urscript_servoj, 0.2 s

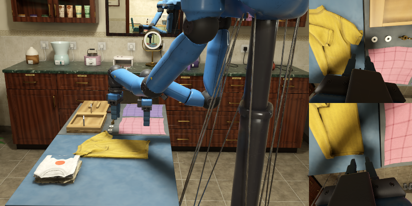R joints -18 -4 119 5 -115 2, 374 -100 104, -3 8 -100, 31 -95 -8, 29. L joints -36 40 57 -3 -99 41, 547 -113 110, 0 6 -100, 8 -99 -6, 29. Torso joints 725. Base. Camera -102 1226 644, 30 -91 -30, -95 -32 2
servoj([-0.3165, -0.0672, 2.0785, 0.0916, -2.0096, 0.0368]) # right
rq_move(175) # right
servoj([-0.6321, 0.6937, 0.9904, -0.0502, -1.7246, 0.7102]) # left
rq_move(175) # left
set_torso([0.725])
set_base([0.000, 0.000, 0.0000])

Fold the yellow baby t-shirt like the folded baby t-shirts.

servoj([-0.3141, -0.0620, 2.0892, 0.0927, -2.0260, 0.0362]) # right
servoj([-0.6326, 0.6964, 1.0003, -0.0503, -1.7376, 0.7102]) # left
set_torso([0.706])
set_base([0.000, 0.000, 0.0002])
